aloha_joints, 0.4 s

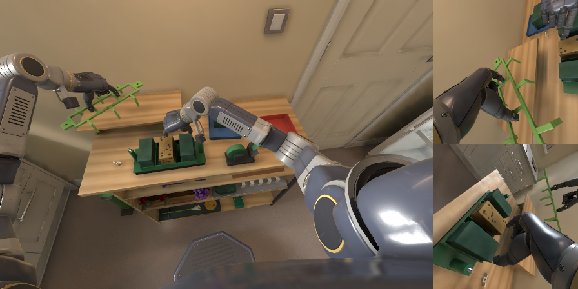R joints 21 51 -66 79 57 -61 -47, 555 13 139, 33 -4 -94, 12 99 0, 55, tips 15 -1 124, 15 94 125, 6 44 74, -10 40 66, -21 39 59. L joints 36 71 -55 60 69 -70 -51, 676 241 258, 26 17 -95, -54 84 0, 60, tips 15 4 125, 15 -97 125, 7 -45 63, -10 -43 56, -22 -42 51. Torso joints 645. Base. Head -16 56. Camera 104 -19 694, 53 -15 -83, -27 -96 0
[0.622, 1.236, -0.951, 1.053, 1.211, -1.227, -0.890, 0.63, 0.015, 0.004, 0.125, 0.015, -0.097, 0.125, 0.007, -0.045, 0.063, -0.010, -0.043, 0.056, -0.022, -0.042, 0.051, 0.368, 0.895, -1.154, 1.375, 0.999, -1.066, -0.816, 0.57, 0.015, -0.001, 0.124, 0.015, 0.094, 0.125, 0.006, 0.044, 0.074, -0.010, 0.040, 0.066, -0.021, 0.039, 0.059, 0.645, 0.000, 0.000, 0.000, -0.279, 0.979]

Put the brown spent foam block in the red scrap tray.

[0.621, 1.240, -0.954, 1.055, 1.200, -1.228, -0.878, 0.47, 0.016, -0.015, 0.126, 0.016, -0.079, 0.127, 0.007, -0.044, 0.063, -0.011, -0.043, 0.055, -0.021, -0.041, 0.051, 0.217, 0.896, -1.156, 1.367, 0.892, -1.038, -0.651, 0.57, 0.015, -0.001, 0.124, 0.015, 0.094, 0.125, 0.006, 0.044, 0.074, -0.010, 0.040, 0.066, -0.021, 0.039, 0.059, 0.645, 0.000, 0.000, 0.000, -0.278, 0.978]
